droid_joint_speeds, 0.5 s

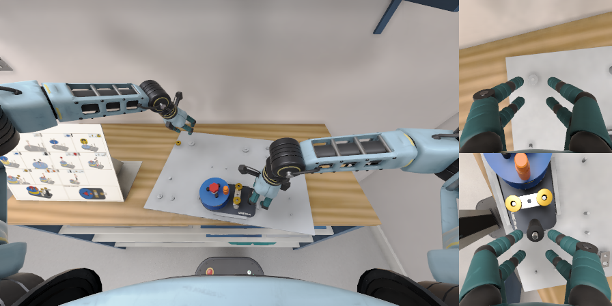R joints 94 47 -107 133 -101 72 -73, 340 -99 102, 6 10 -99, 94 -33 3, 36, tips 19 -26 131, 19 26 131, -19 24 131, -19 -24 131. L joints 110 38 -125 88 -88 48 -55, 616 189 144, 41 -11 -91, -26 -96 0, 35, tips 18 26 131, 19 -26 131, -19 -26 131, -19 26 131. Torso joints 753. Base. Head 0 52. Camera 130 0 586, 62 0 -78, 0 -100 0

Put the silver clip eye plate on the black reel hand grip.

[0.01, 0.48, 0.09, -0.29, 0.29, -0.19, -0.97, 0.78, 0.000, 0.013, -0.002, 0.000, -0.020, -0.004, 0.000, -0.019, -0.004, 0.000, 0.021, -0.004, -0.01, 0.00, 0.00, -0.01, 0.00, 0.00, 0.00, 0.68, 0.000, 0.000, 0.000, 0.000, 0.000, 0.000, 0.000, 0.000, 0.000, 0.000, 0.000, 0.000, 0.002, 0.000, 0.000, 0.000, 0.00, 0.00]
